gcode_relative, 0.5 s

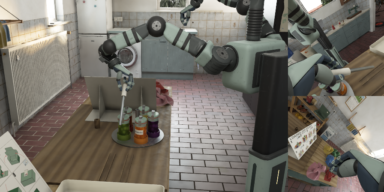R 596 -48 564, 0 0 -100, 83 55 0, 0, tips 13 35 104, 20 42 105, 5 42 106, -8 35 51. L 309 543 321, -27 22 -94, 63 78 0, 14, tips 12 -25 104, 20 -51 105, 5 -53 105, -9 -36 47. Base. Camera -843 1188 720, 80 -52 -31, -55 -84 0

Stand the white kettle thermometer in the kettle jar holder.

T1 G91 G1 X-1.0 Y-0.4 Z0.7
T2 G91 G1 X16.7 Y-22.3 Z34.1 A-2.2 B-3.0 C-1.3 S0.2
T2 M100 (thumb) 0.7 -5.4 -2.0
T2 M100 (index) -0.4 2.6 0.0
T2 M100 (middle) 0.1 1.2 -0.1
